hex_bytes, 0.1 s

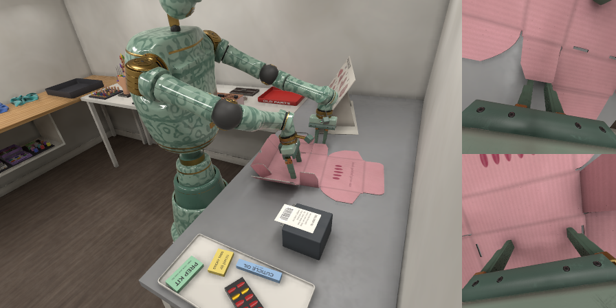R 184 654 908, 20 98 -8, -38 0 -93, 107. L 327 651 1080, -10 99 -9, -91 -6 42, 23. Base. Camera 671, -7 52 85, 99 13 0

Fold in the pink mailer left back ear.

8008008008008008000478198057D28348F07F6CB1800800800
